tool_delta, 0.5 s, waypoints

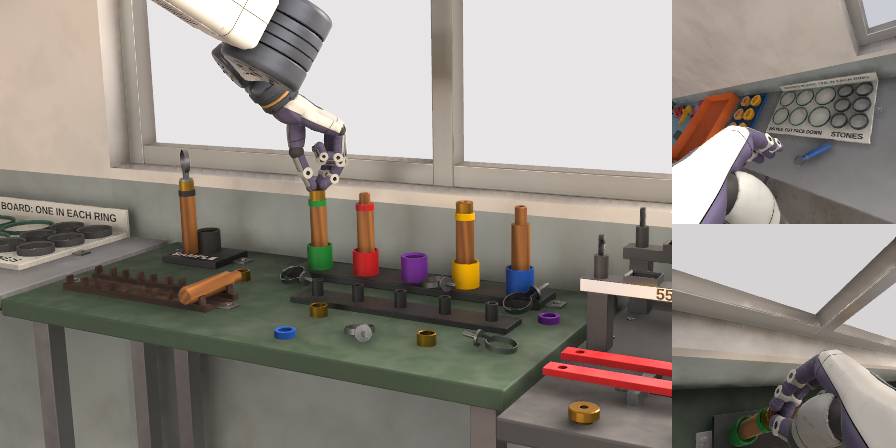R -37 276 1548, 1 100 3, 92 -2 39, 1, tips 14 38 124, 23 53 124, 6 54 124, -10 40 66, -21 39 60. L -622 71 1457, 0 100 0, 23 0 -97, 96, tips 15 12 123, 21 -106 124, 4 -106 125, -13 -107 122, -28 -104 102. Base. Camera 1220, -1 22 98, 100 3 0

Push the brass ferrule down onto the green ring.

R499497496502497500549t503478499i502529501m500529502r500500500l501500500 L504496502500499500500 B500500500
